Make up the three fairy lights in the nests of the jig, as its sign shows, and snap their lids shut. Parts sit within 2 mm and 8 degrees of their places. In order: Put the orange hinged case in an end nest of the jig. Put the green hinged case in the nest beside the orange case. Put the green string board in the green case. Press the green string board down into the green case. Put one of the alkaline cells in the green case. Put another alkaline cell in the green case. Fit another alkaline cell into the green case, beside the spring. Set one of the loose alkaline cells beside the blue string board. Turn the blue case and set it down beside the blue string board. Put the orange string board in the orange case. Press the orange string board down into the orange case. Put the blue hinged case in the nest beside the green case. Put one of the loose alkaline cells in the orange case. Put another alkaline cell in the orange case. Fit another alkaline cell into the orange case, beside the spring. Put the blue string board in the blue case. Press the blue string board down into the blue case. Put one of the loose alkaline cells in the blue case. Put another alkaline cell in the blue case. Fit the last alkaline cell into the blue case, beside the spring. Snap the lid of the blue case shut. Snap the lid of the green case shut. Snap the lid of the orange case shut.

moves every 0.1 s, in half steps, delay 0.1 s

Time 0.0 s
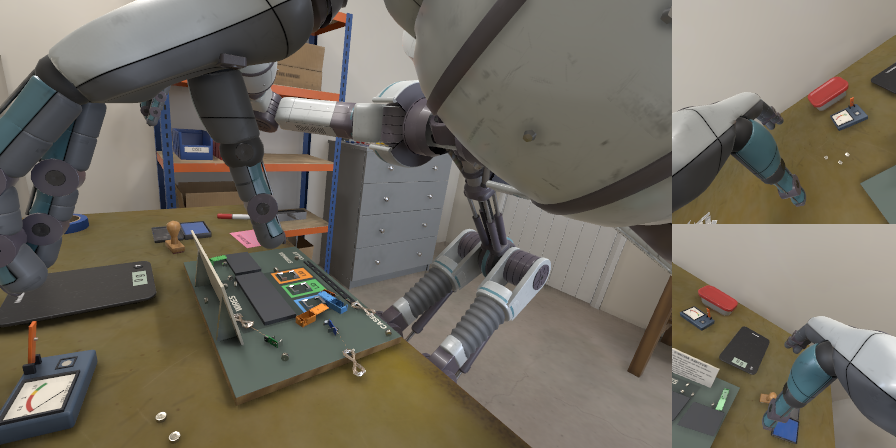C518 R426506426500600499413500450119t521486652i530630654m506630655e440499545 L476519299500600500587501550119t522514652i530370654m506370654e593527289

hold
B495500501
B483499504
B467498508
B452497511
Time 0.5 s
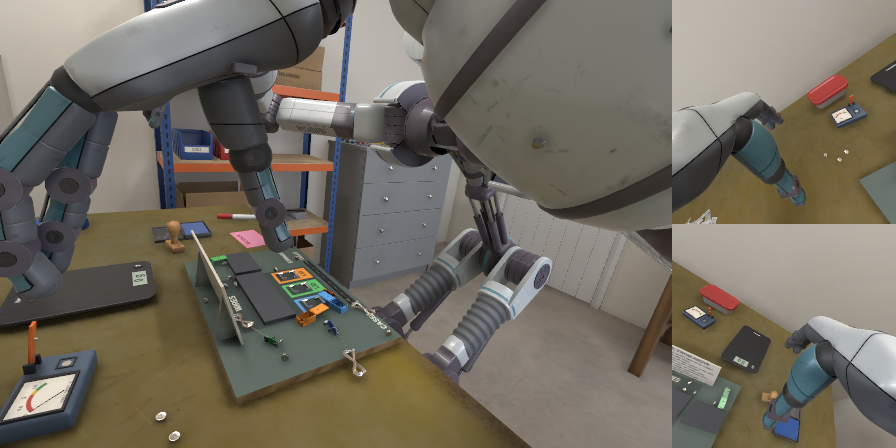C518 R430507427501600500414501449119t521486652i530630654m506630655e444499547 L482521300500600500586500551119t522514652i530370654m506370654e600527292

B444497512
B443497512
B449497511
B461498509
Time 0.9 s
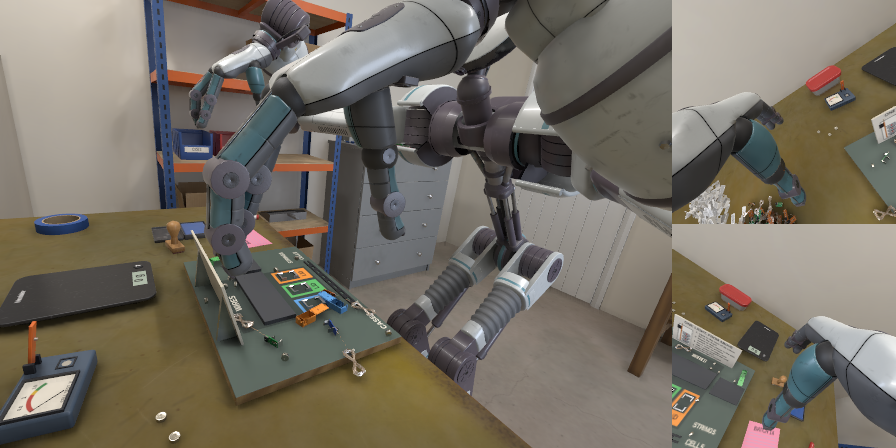C518 R453505435500600499416500446119t521486652i530630654m506630655e460499554 L508519310499600499584501554119t522514652i530370654m506370654e625527305

B478499505
hold
hold
hold
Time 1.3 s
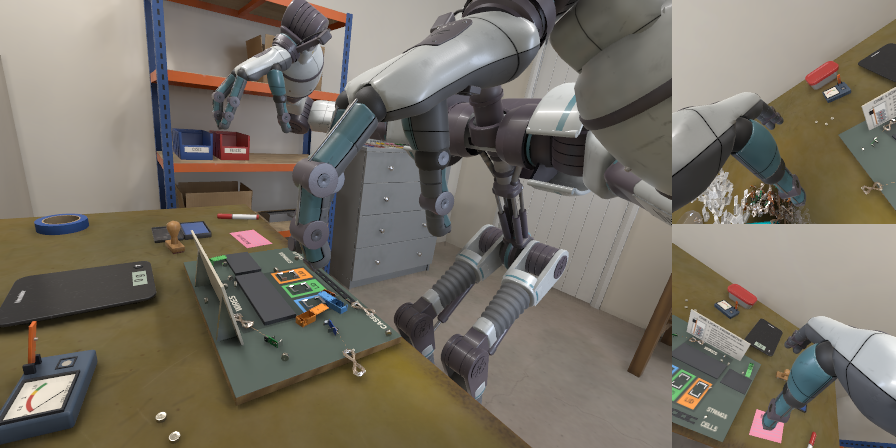C518 R457506436500600499416500446119t521486652i530630654m506630655e464499556 L514519312499600500584501554119t522514652i530370654m506370654e631527308

hold
hold
hold
hold
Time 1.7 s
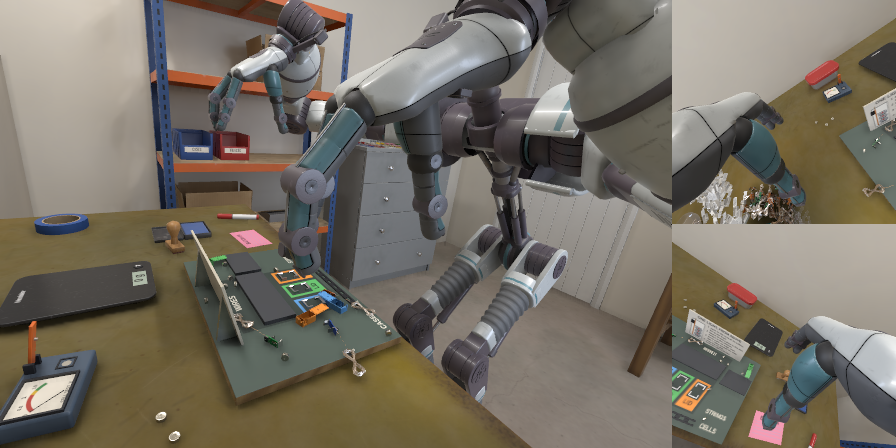C518 R457505436500600499416500446119t521486652i530630654m506630655e464498555 L513519312499600500584501554119t522514652i530370654m506370654e631527308

hold
hold
hold
hold
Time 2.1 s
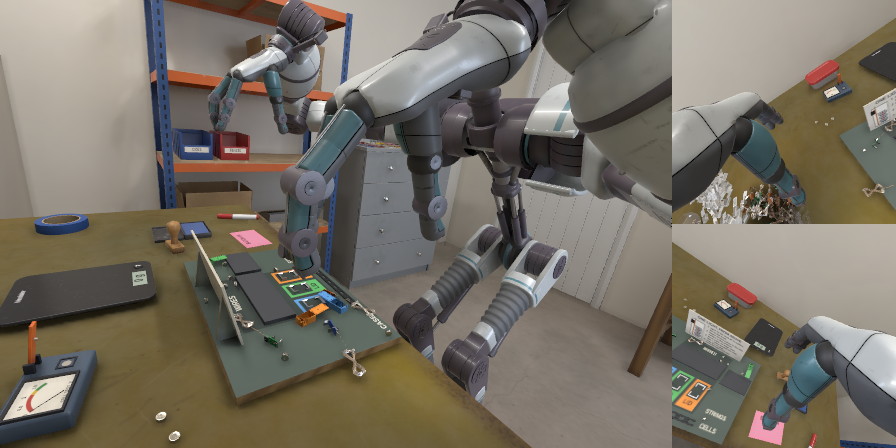C518 R457506436500600500416500446119t521486652i530630654m506630655e464499556 L513519312500600500584501554119t522514652i530370654m506370654e631527308

Li499500500m500508500
Li496500500m500539493
Li493500499m501567467
Li493500499m502562446
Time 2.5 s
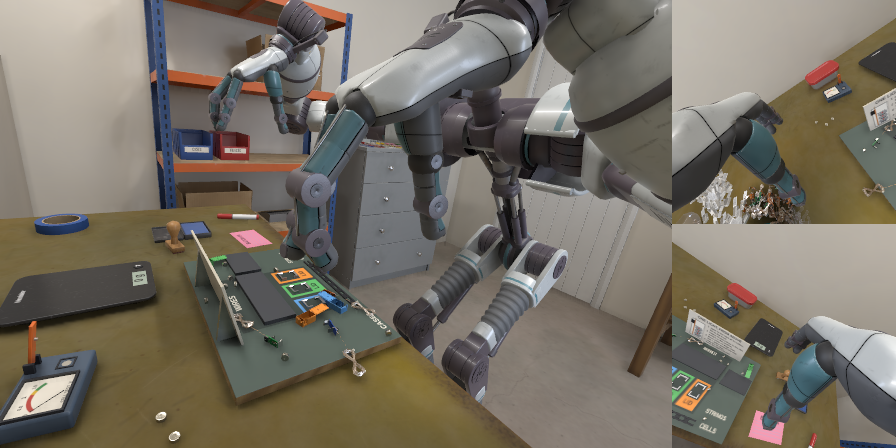C518 R457506436500600499416500446119t521486652i530630654m506630655e464499556 L513519312500600500584501554102t522514652i526371653m508411645e631527308

Li497500500m500534453
Li497499500m500510476
Lm501503491
Lm501501493
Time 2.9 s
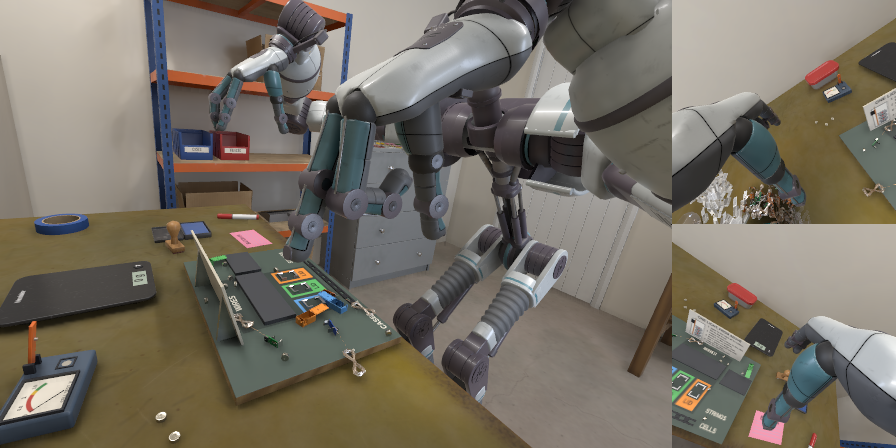C518 R457506436500600499416500446119t521486652i530630654m506630655e464499556 L513519312500600500584501554085t522514652i522371653m508445599e631527308

hold
Ri499500500m500492500
Ri496500500m500468494
Ri493500499m501438471
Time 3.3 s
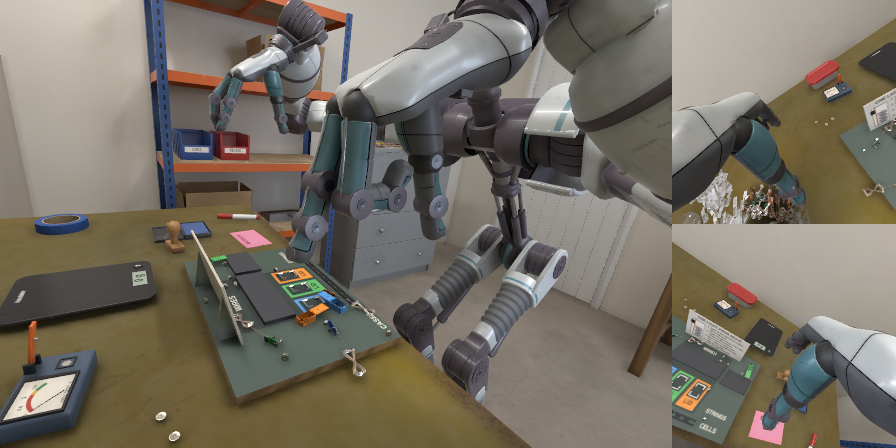C518 R457506436500600499416500446117t521486652i529629654m506618654e464499556 L513519312500600500584501554084t522514652i522372653m509446593e631527308

Ri493500499m502436445
Rm502461452
Rm502487473
Rm501497491
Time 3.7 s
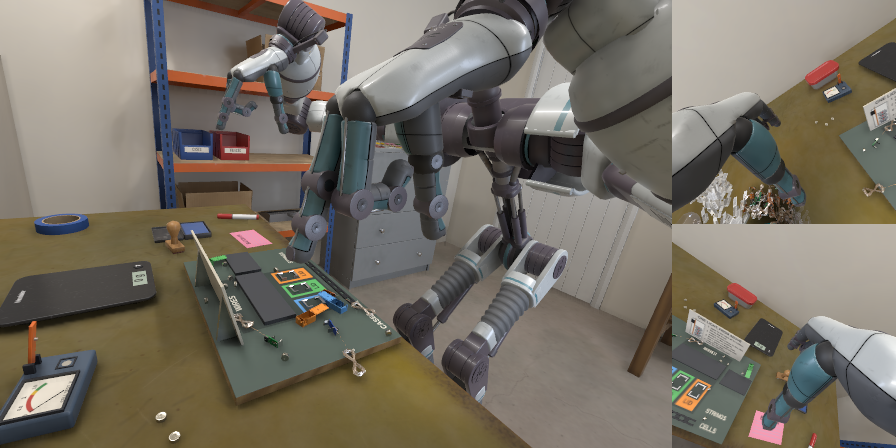C518 R457506436500600499416500446086t521486652i522629653m508556600e464499556 L513519312500600500584501554084t522514652i522372653m509446593e631527308

Rm501499493
hold
Rm500500497
hold
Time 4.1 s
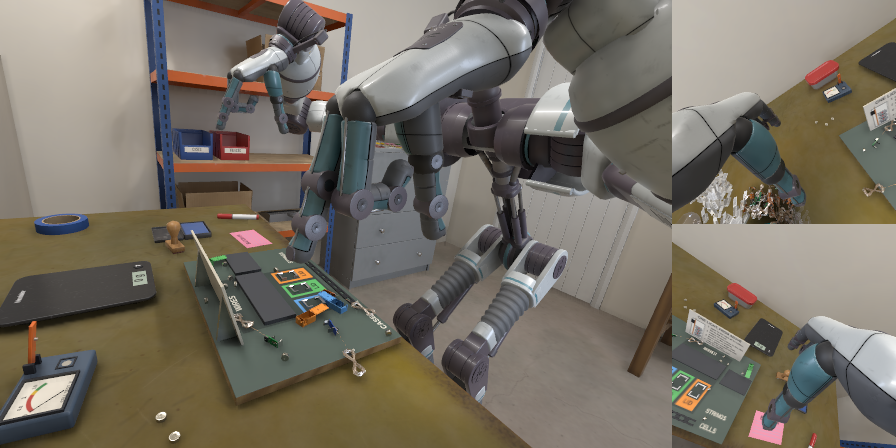C518 R457506436500600499416500446085t521486652i522629653m509554593e464499556 L513519312500600500584501554084t522514652i522372653m509446593e631527308

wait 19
R500506500500498500500t500502501i500491502 L499506506500504500500t500498501i500502501
R498512499500496500500t500505501i500488502 L498510511500506500500t500495501i500505501
R498514499500496500500t500508501i500486501 L496514514500508500500t500492501i500508501
R499514497500496500500t500510501i500489500 L495514516500510500500t500490501i500510500
R499516497500494500500t500512501i500490500 L494520522500514500500t500488501i500510500
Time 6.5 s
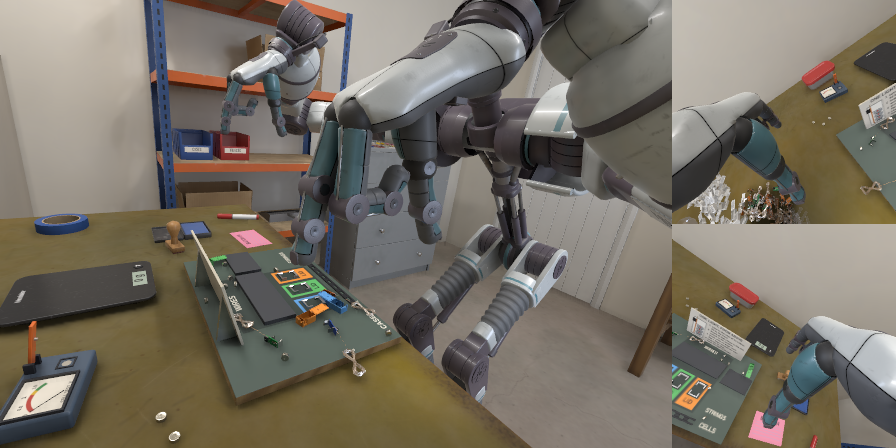C518 R457508436500600500417500444073t521491653i522615654m509554593e464500556 L513521314500600500586501551075t522509653i522380655m509446593e631528308

R499522497500494500500i500490499 L493526526500518500500i500510500
R499528497500492500500i500489493 L490530531500520500500i499510500
R498536496500488500500t500502498i501489487 L490532536502522501500t499498498i499511496
R498538496500488500500t500505499i503490484 L489534538502522501500t500495499i501511490
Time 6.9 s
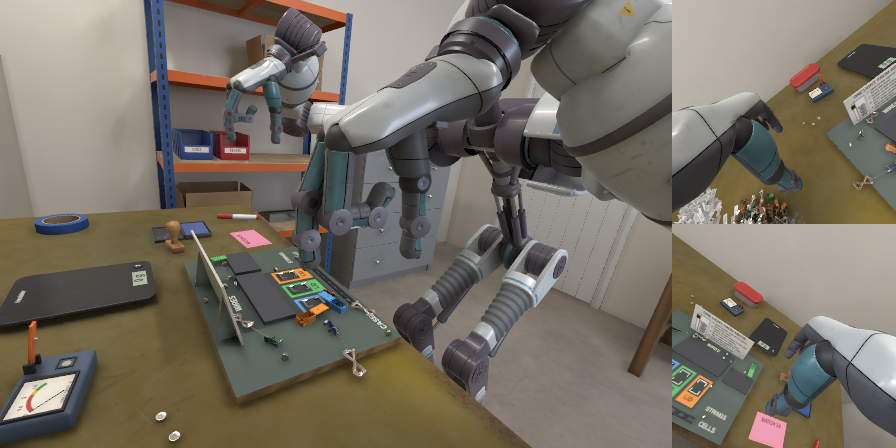C518 R457513435500600500420500440054t522502654i522600650m509554593e465503558 L511527319500600499592501539058t522498654i521393655m509446593e632531309

R498540496500488500500t500508500i503491488 L489536538500524500500t500492500i502510485
R498538496499488502500t500508498i502491493 L489536538500524500500t500492498i503509485
R498540496500488500500t500510492i501491498 L490536539500524500500t500490492i502508490
R498542496498488499500t502512484i501490499 L490536539502524501500t502489485i502509496
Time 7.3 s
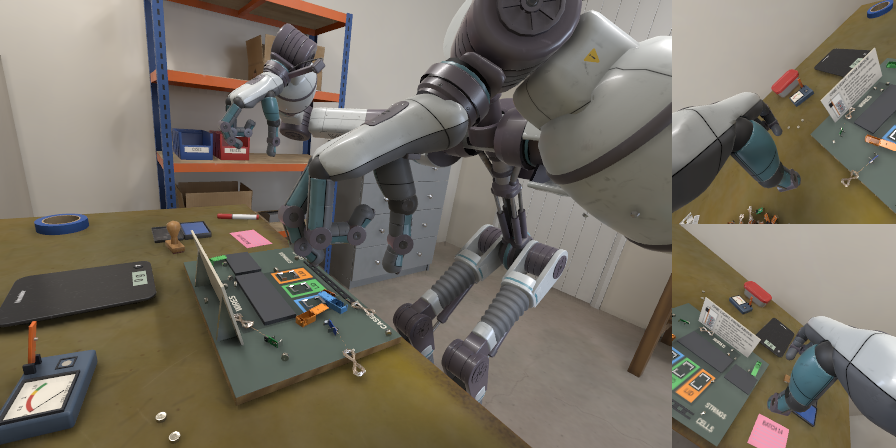C518 R456521434500600500426500433039t522511653i525588635m509554593e466506561 L509534327499600499597501524041t522489653i524408637m509446593e632535310

R498542496498486499500t502511482i501490500 L490538539502524501500t502489482i501509499
R498542496500486500500t502510487i501495500 L489536538500524500500t502490487i501505500
R498540496500488500500t501510494i501495500 L488536539500524500500t501491494i501505500
R496542495500488500500t500509498 L488536539501526498500t500491498i500504500
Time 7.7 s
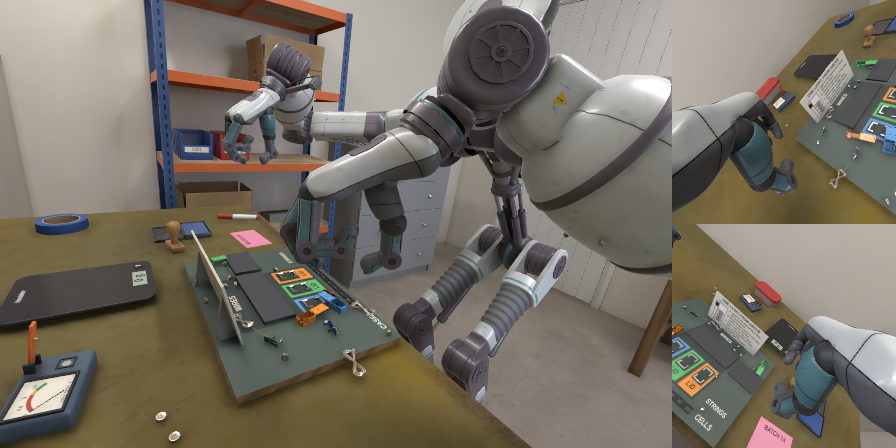C518 R456529433500600500433500426020t524526634i526578635m509554593e468510564 L506541335499600499600501506022t524474634i526417635m509446593e631539312

R496542495500486500500t500507500 L488536539503526499500
R498542496499486502500t500507500 L489536538502524501500t500497500
R498540496499488502500t500508500 L490538539500524500500t500498500
R499540494500488500500t500500499i500498499m500500499 L489536540500524500500t500498500
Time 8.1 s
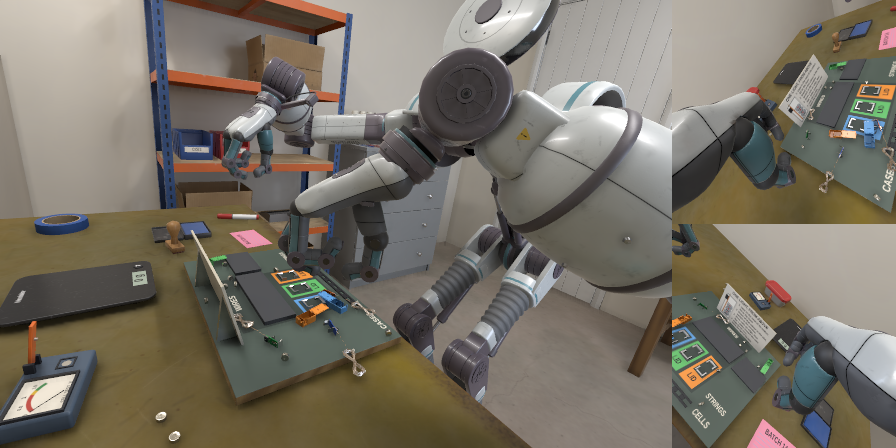C518 R455538432499600500440500420009t524536633i527575635m509554593e469514566 L504549343500600500599500489013t524467633i526421635m509446593e629544313

R499542494498486499500t501504497i501492497m500500497e507508511 L489536540500524500500t500496500
R498544496498486499500t500500501i500500501m499500500 L489536538500524500500t500498499i500503499m500500499
R498540496500488500500t500503501m500500501 L489536538502524501500t500499500i500501500m500499500e486514508
R498540496500488500500t499500501 L489536540502524501500i500501500m500499500
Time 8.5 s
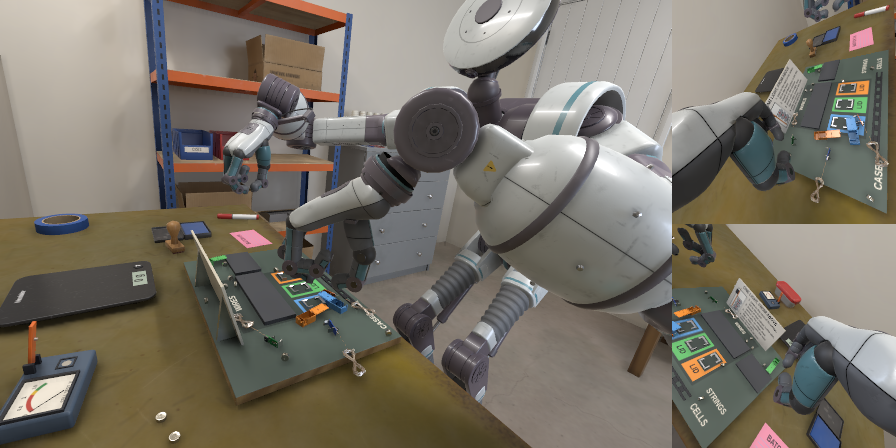C518 R454546431500600499447499415004t525539633i527572634m508554592e470516567 L502556351500600499596500472009t524464633i526422635m509446593e626547315

R498542496500488500500t500503500 L490536539500524500500t500499500i500499500m500500501
R498542496500488500500t500502500 L489536538500524500500t500499500i500499500
R498540496500486500500 L489534538500524500500
R498540496500486500500 L491532534500522500500
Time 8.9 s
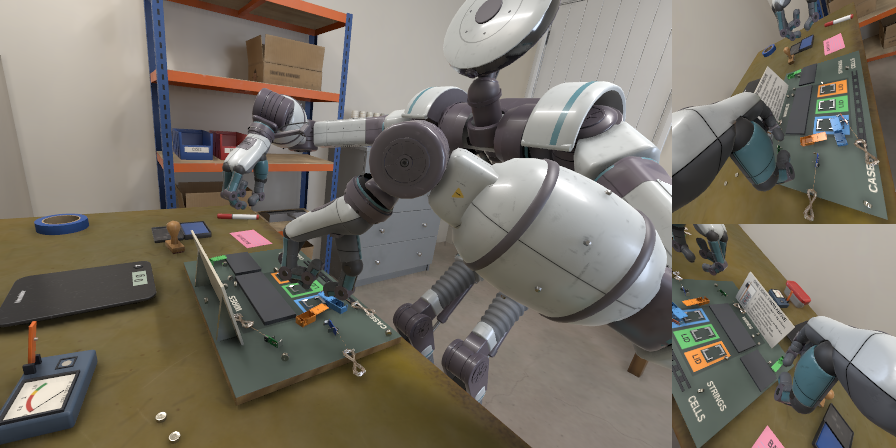C518 R454554430500600500455500411003t524541633i527575636m509554593e471519568 L499564359499600499590500456009t524463633i526421635m509446593e622551317

R498538496500488500500 L492532533500520500500
R498538496500488500500 L491530530502518501500
R499538494498488499500 L493528526500516500500
R498532496498490499500 L495522516500510500500
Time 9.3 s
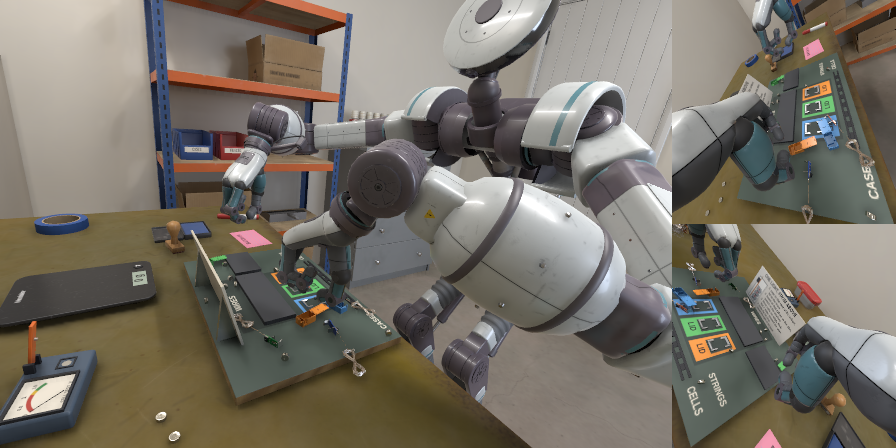C518 R453562429500600500463500407003t524541633i527575636m509554593e472522568 L497570365499600500583500444009t524463633i526421635m509446593e619555320

R499526497500494500500 L496520510500506500500
R498518499499494502500 L500518504
R501514498 L500518504500502500500
R500514500500496500500
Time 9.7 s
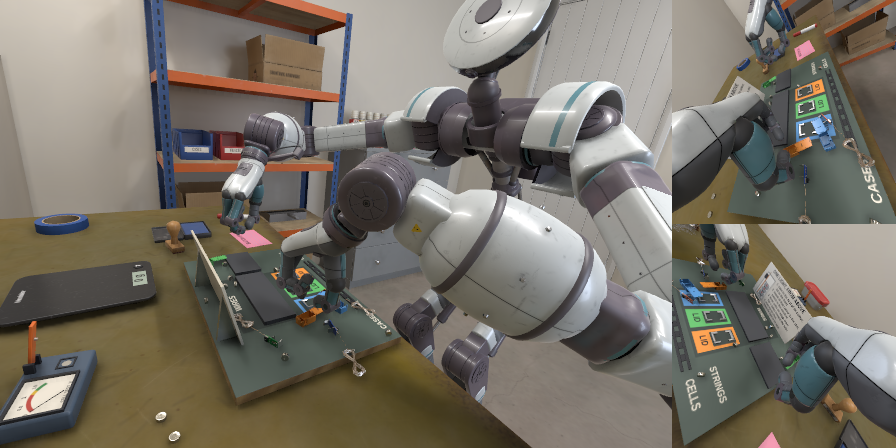C518 R453567429499600499468499405003t524541633i527575636m509554593e472524568 L497574367499600499580500440009t524463633i526421635m509446593e618556321

R501514498500496500500 L499504502
R498510499
hold
hold
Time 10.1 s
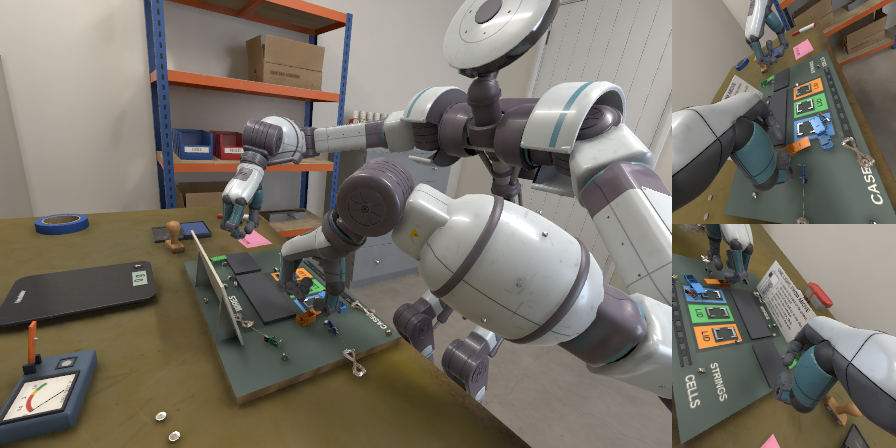C518 R453569429499600499470499405003t524541633i527575636m509554593e473524568 L497575368499600499580500440009t524463633i526421635m509446593e618557321

hold
L497514501501502498500
L496526502499502497500
L496530502
L497522501
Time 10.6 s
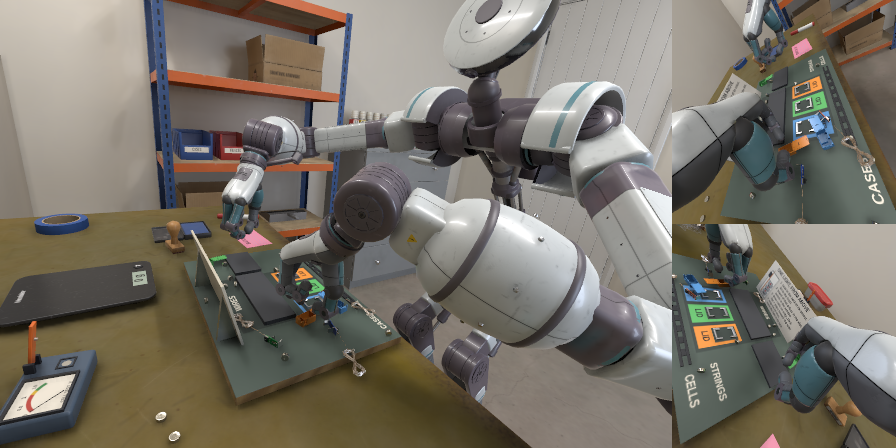C518 R453569429499600499470499405003t524541633i527575636m509554593e473524568 L496578368500600499579499439009t524463633i526421635m509446593e618558322

L500514500
hold
hold
Lt500499500i500501500
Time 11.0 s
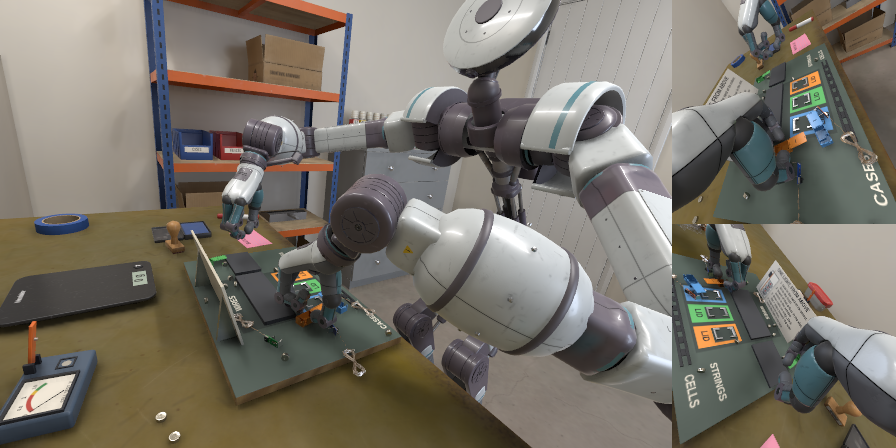C518 R453569429499600499470499405003t524541633i527575636m509554593e473524568 L496581368500600499579499439009t524463633i526421635m509446593e618559322

Lt500495500i500505500
hold
Li501505500
Lt500497500i501505500
Lt500501499i500501499m500500499
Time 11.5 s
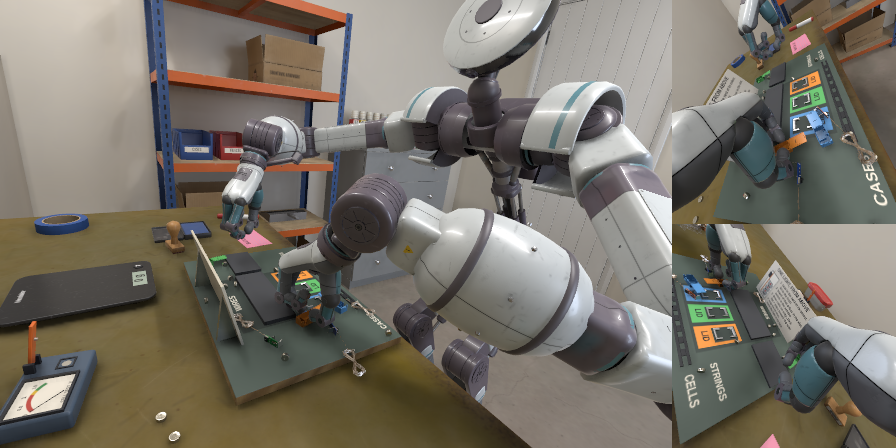C518 R453569429499600499470499405003t524541633i527575636m509554593e473524568 L496581368500600499579499439003t524459634i527426636m509446593e618559322

Lt500498498i500503498m500500497
Lt501496497i501504497m500501496
Lm500501496
Lt501494498i501505498m500500496
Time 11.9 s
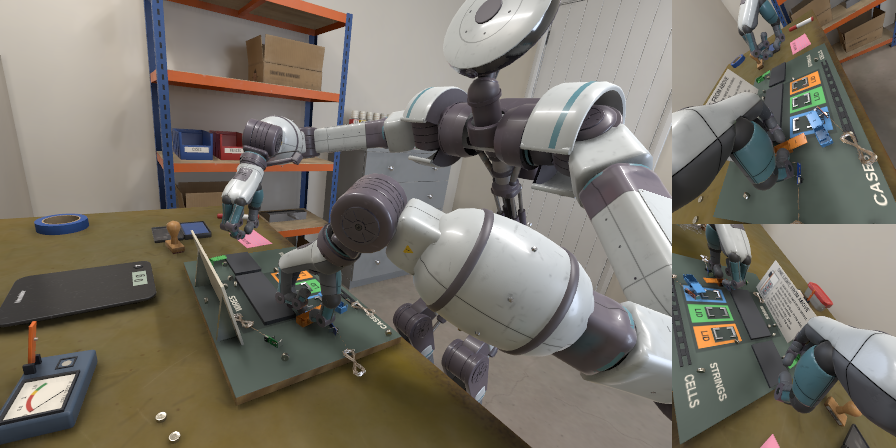C518 R453569429499600499470499405003t524541633i527575636m509554593e473524568 L496581368500600499579499439003t524460633i527426635m509446590e618559322

Lm500500496
Lm500500496
Lm500500496
L500498500
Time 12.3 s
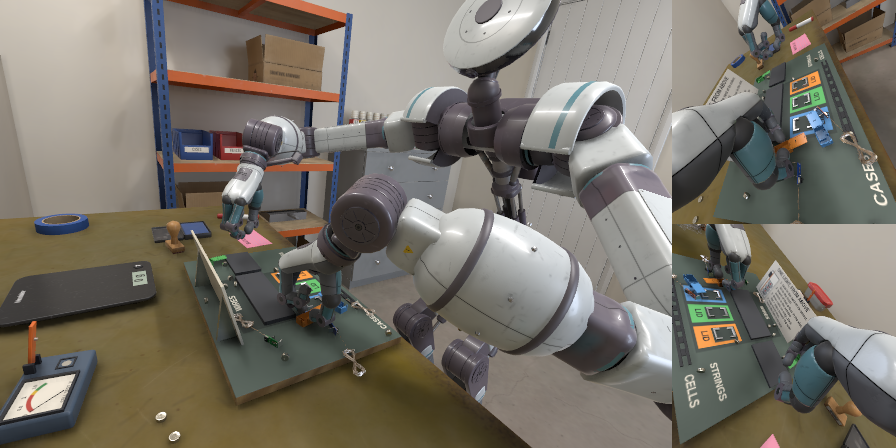C518 R453569429499600499470499405003t524541633i527575636m509554593e473524568 L496581368500600499579499439003t524460633i527426635m509446584e618559322

L500486504500502500500m500500496
L495474511
L487474537500508500500
R500500500 L478482562498512499500m500499498
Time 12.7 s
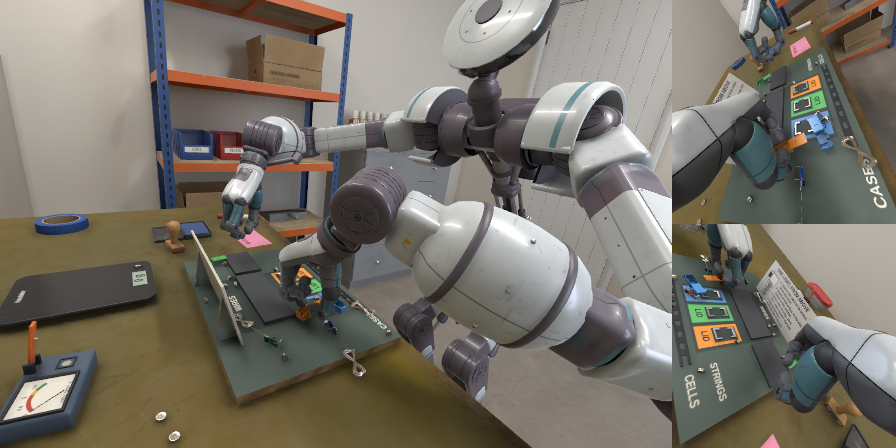C518 R453569429499600499470499405003t524541633i527575636m509554593e473524568 L495577371500600499578499437003t524460633i527426635m509446581e615558322

L470492587498516499500
L463494602497518501500
L463496611500522500500e415510532
L464496609500522500500
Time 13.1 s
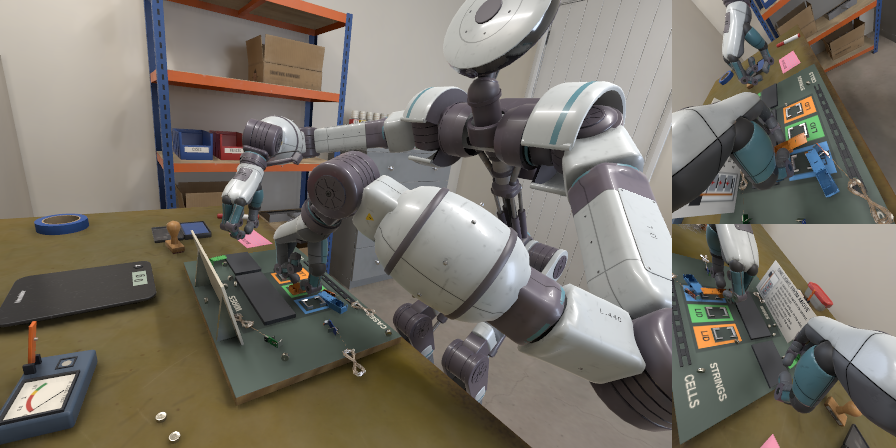C518 R453569429499600499470499405003t524541633i527575636m509554593e472524568 L488576390500600497569498428004t524460633i527426635m509445579e599560327

L468498598500518500500
L472502584499514502500
L484512553500510500500
L492520528500506500500
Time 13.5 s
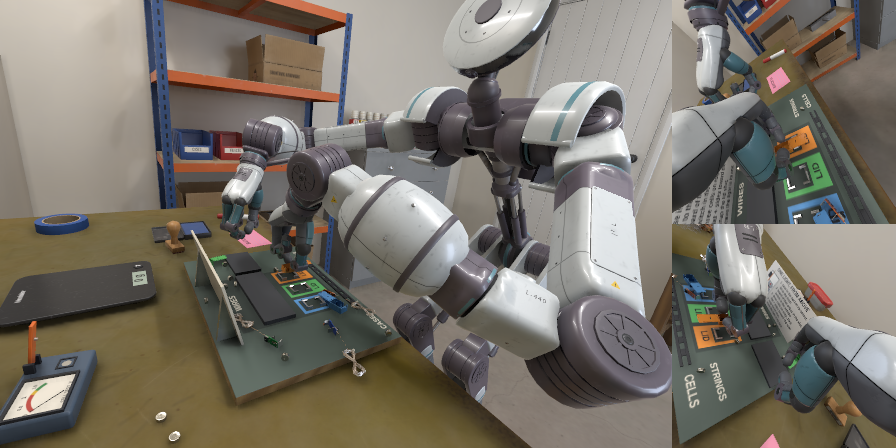C518 R453569429499600499470499405003t524541633i527575636m509554593e472524568 L483576407500600497561497421004t524460633i527426635m509445579e586562334

L498516508
L500508500
hold
hold
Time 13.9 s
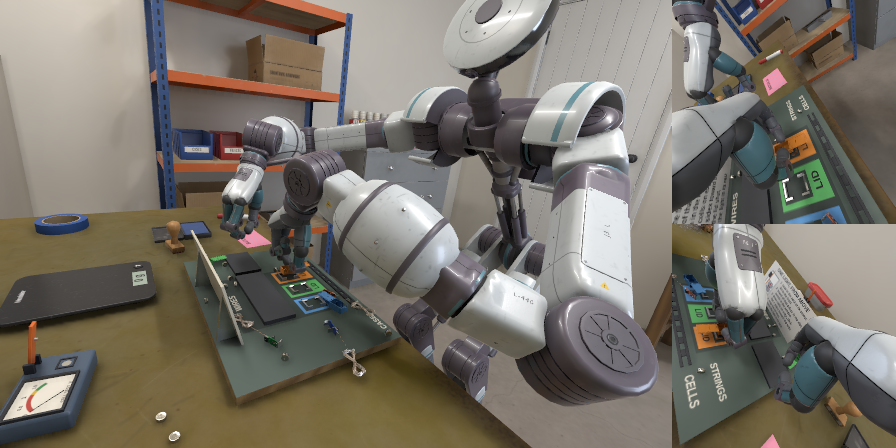C518 R453569429499600499470499405003t524541633i527575636m509554593e473524568 L483578408500600497560497420004t524460633i527426635m509445579e586563335

L499506502502498501500
L498512503503496499500
L499516502
L499512502
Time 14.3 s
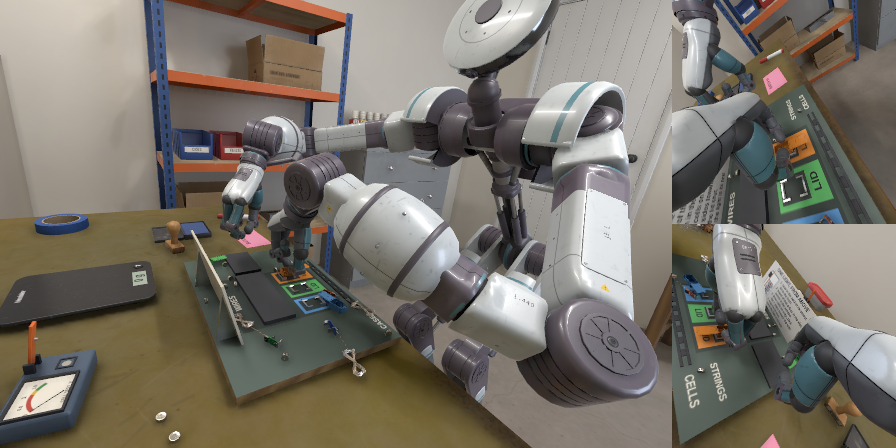C518 R453569429499600499470499405003t524541633i527575636m509554593e473524568 L482580409501600498562498421004t524460633i527426635m509445579e587564336

L502508501
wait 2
Lt501496498i501504498m500499499
Lt500499499i500501499m500499500
Lt500501500i500499500m500501500
Lm500501501
Lt500502500i500499500
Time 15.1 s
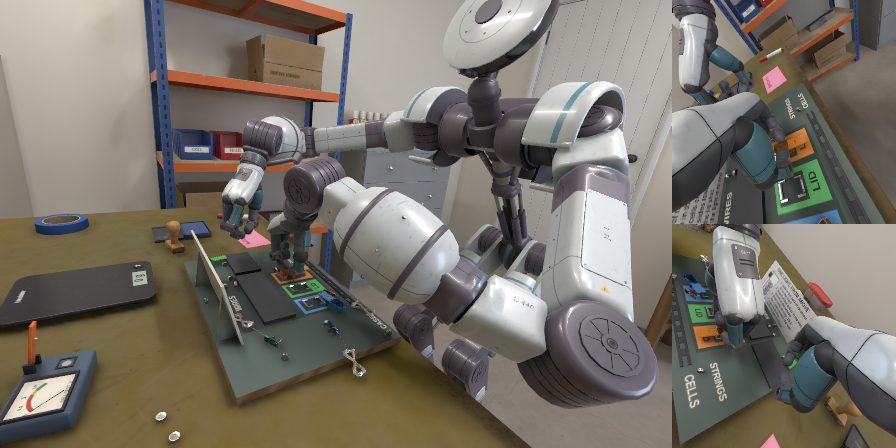C518 R453569429499600499470499405003t524541633i527575636m509554593e473524568 L482581409501600498562498421005t524461633i527425635m509445579e587565336

Li500498500
Lt500503500i499496500
Lt500502500m500501506
Lm500500507
Li500499500m500500508
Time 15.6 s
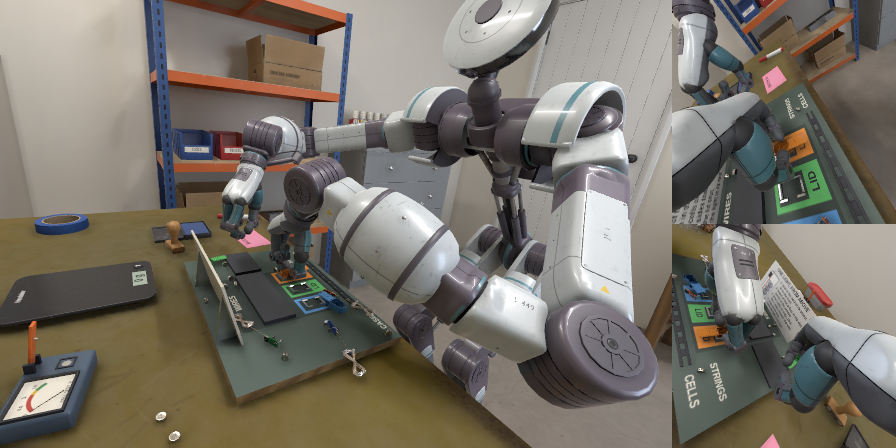C518 R453569429499600499470499405003t524541633i527575636m509554593e473524568 L482581409501600498562498421009t524463633i526421635m509446584e587565336

Lm500500507
Lm500500506
hold
hold
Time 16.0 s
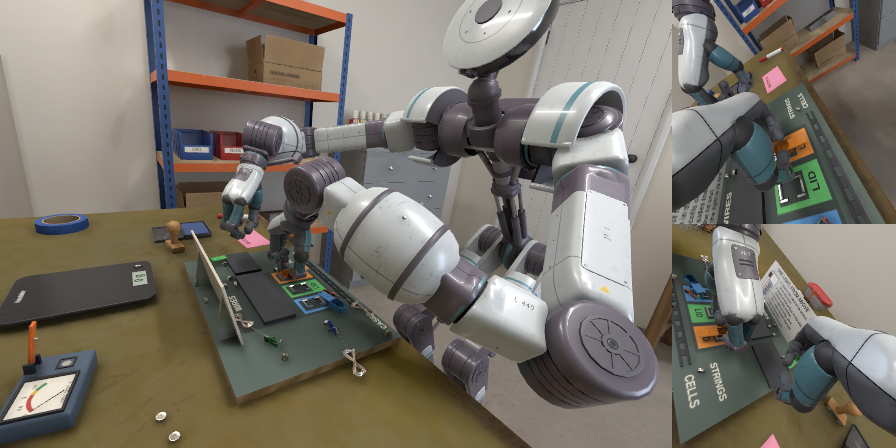C518 R453569429499600499470499405003t524541633i527575636m509554593e473524568 L482581409501600498562498421009t524463633i526421635m509446592e587565336

R499500509500506500500 L497484501
R496500521500514500500 L493470500m500500501
R493498538501526498500 L477466500503494502500
R491498549501534498500 L457474497505488503500
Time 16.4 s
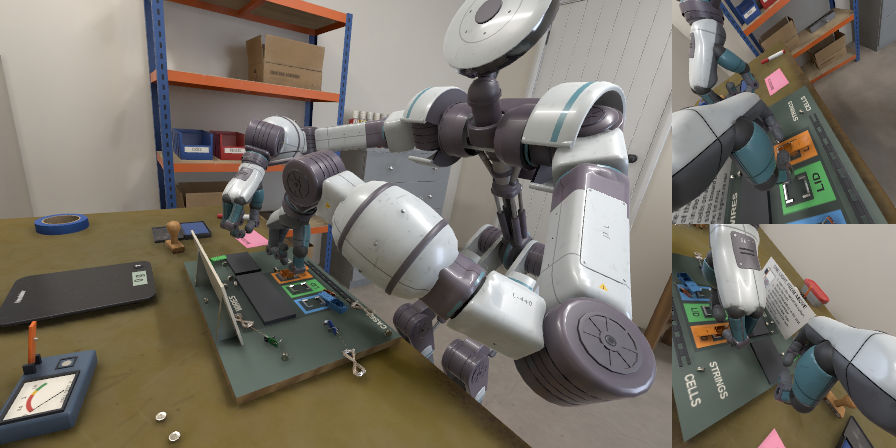C518 R452569432500600499461499408003t524541633i527575636m509554593e474523571 L480577409500600499563499422009t524463633i526421635m509446593e585563336

R492500544500530500500 L431484483503482502500
R496502530500522500500 L410488471501476503500
R498502515 L394492470500476504500
L389492481498482503500
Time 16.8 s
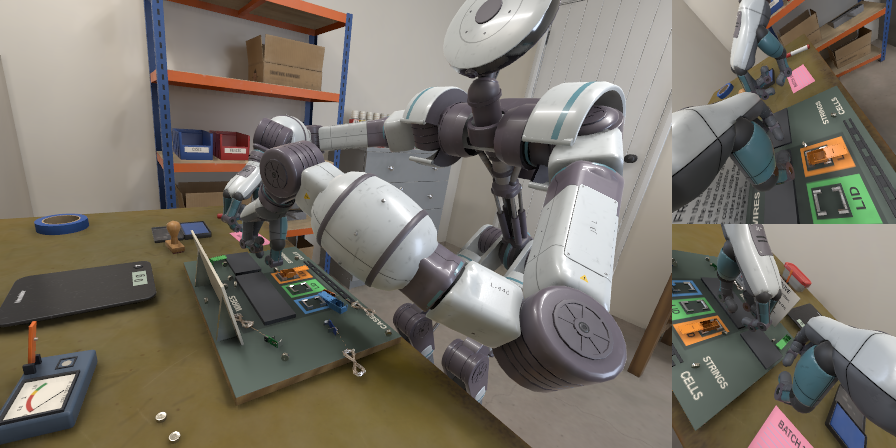C518 R451569439500600499447500415003t524541633i527575636m509554593e477522577 L464574404499600501573501432009t524463633i526421635m509446593e576561340

R499500502500500500500 L388492506497492501500
L393492528496502500500
L405496540497508501500e414464553
L422500539497508501500
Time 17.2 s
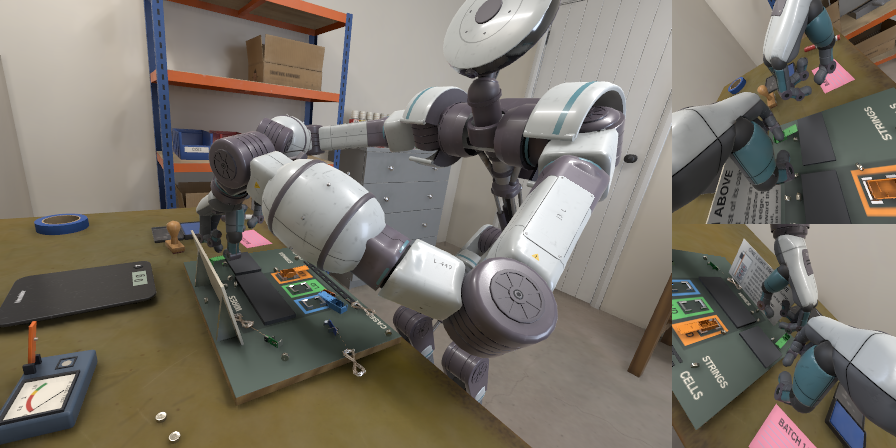C518 R451569440500600499447500416003t524541633i527575636m509554593e477522577 L442572408500600500574500433009t524463633i526421635m509446593e558555350

L449512525
R501500498 L476520513499502502500
L492518502499502502500
hold
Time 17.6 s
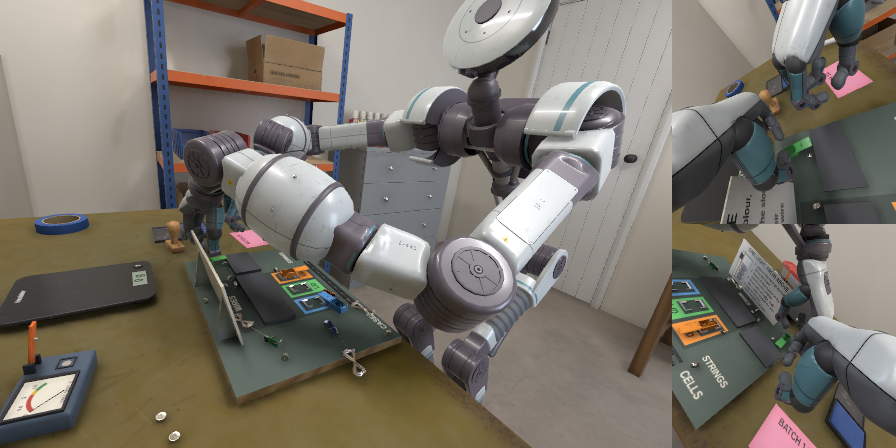C518 R451569439500600499447500415003t524541633i527575636m509554593e477522577 L436575411500600499572499431009t524463633i526421635m509446593e553553355

hold
hold
L501514503
L501526503500498500500
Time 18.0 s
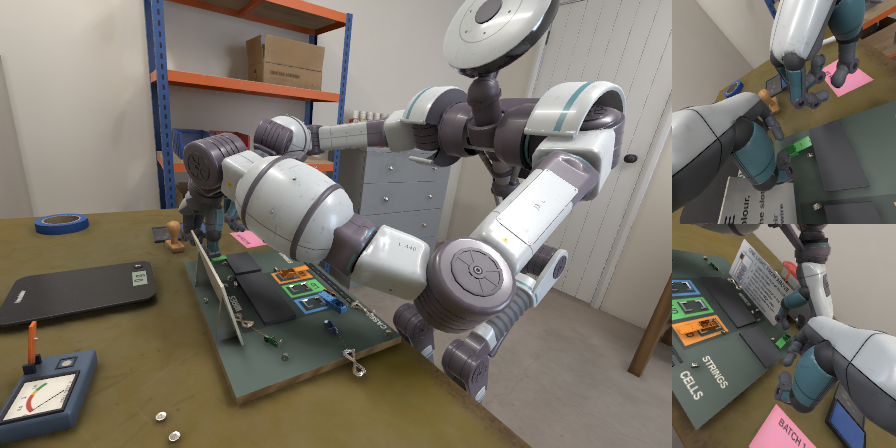C518 R451569439500600499447500415003t524541633i527575636m509554593e477522577 L435576411500600499572499431009t524463633i526421635m509446593e553553355

L502532501
L502522501
L502512501
hold
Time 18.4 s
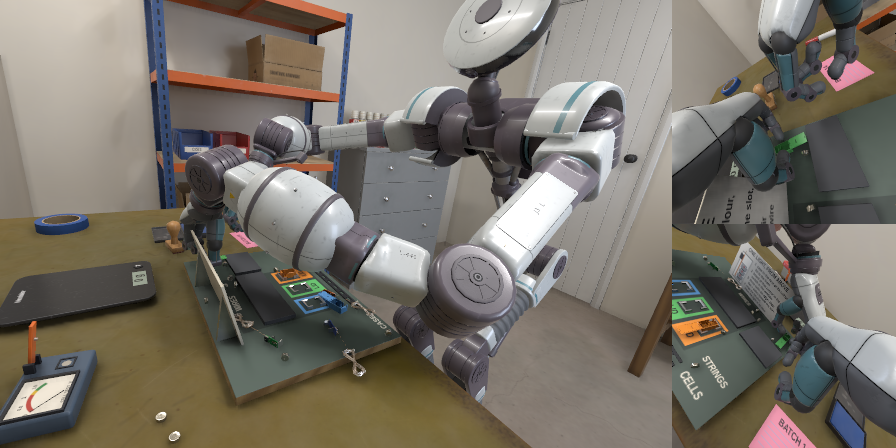C518 R451569439500600499447500415003t524541633i527575636m509554593e477522577 L436581412500600499573499431009t524463633i526421635m509446593e554556355

hold
Lt500497500i500503500
Lt500495500i500505500
hold
Li500505500
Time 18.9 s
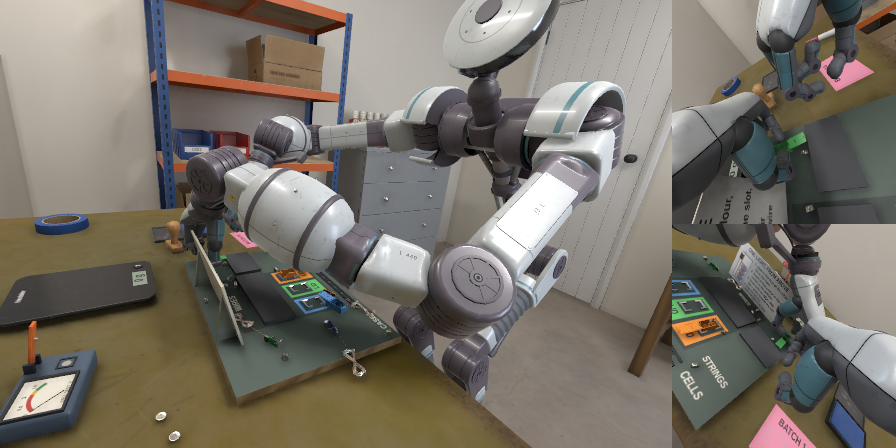C518 R451569439500600499447500415003t524541633i527575636m509554593e477522577 L436581412500600499573499431004t524460633i526424635m509446593e554556355

Lt500501500i500502500
Li500502499m500500499
Lt501498498i501503498m500500497
Lt501496498i501504498m500501496
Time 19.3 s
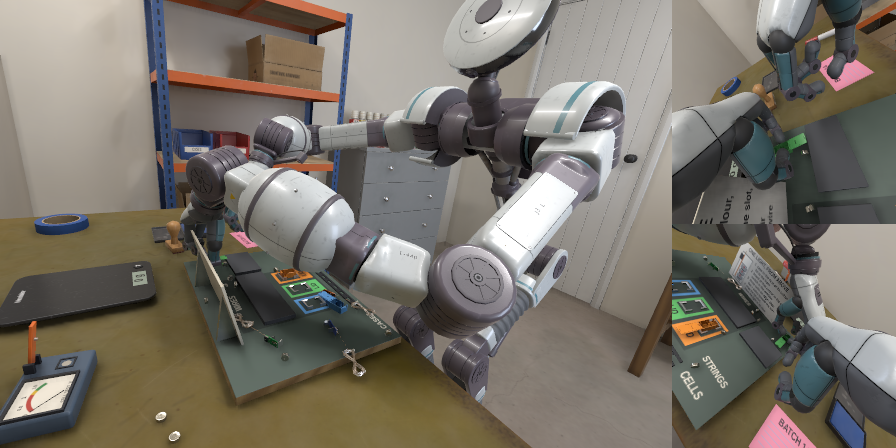C518 R451569439500600499447500415003t524541633i527575636m509554593e477522577 L436581412500600499573499431004t524460633i527426635m509446593e554556355

Lt501495498m500500496
Lt501494498i501505498m500500496
Lm500500496
Lm500500496
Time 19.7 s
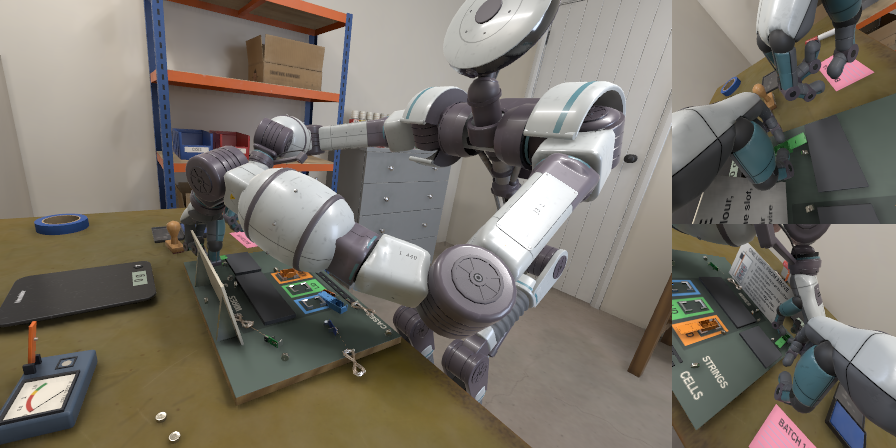C518 R451569439500600499447500415003t524541633i527575636m509554593e477522577 L436581412500600499573499431003t524460633i527426635m509446587e554556355

Lm500500496
L501492498
L505478496m500500496
L523472486502500501500
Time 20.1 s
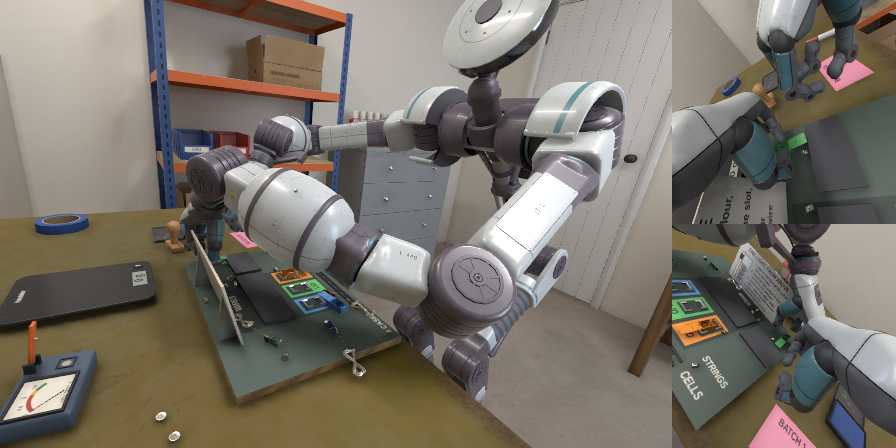C518 R451569439500600499447500415003t524541633i527575636m509554593e477522577 L436580412500600499573499431003t524460633i527426635m509446583e554555355

L550478472504500505500
L579488459504502505500m500499498
L599492453502504504500
L611496458500506500500e590514438
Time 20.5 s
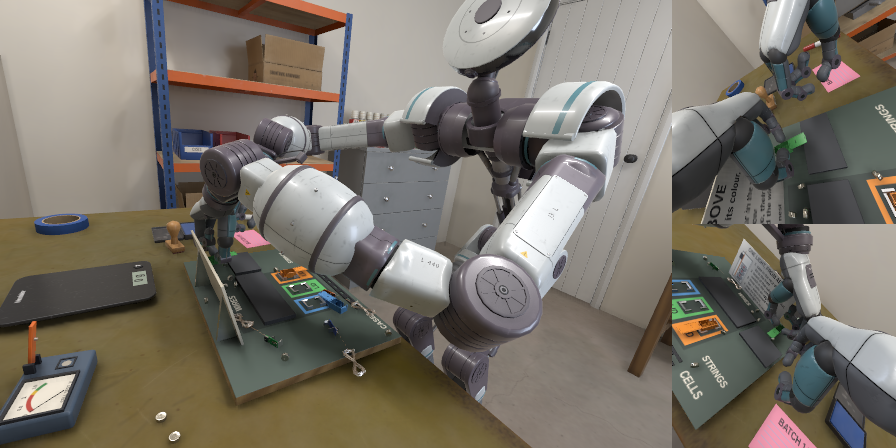C518 R451569439500600499447500415003t524541633i527575636m509554593e477522577 L447576406497600500572503431004t524460633i527426635m509445579e567559345

L615500470494510494500
L617498478493514493500
L618500481494514494500
L614498479500514496500
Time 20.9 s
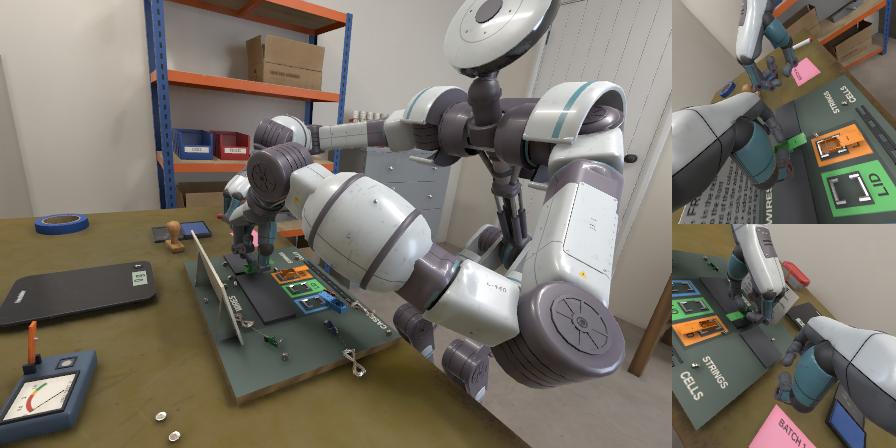C518 R451569439500600499447500415003t524541633i527575636m509554593e477522577 L470575400498600497567499426004t524460633i527426635m509445579e584560334

L604500479504514498500
L578508484504510498500
L545520492504506498500
L518522497
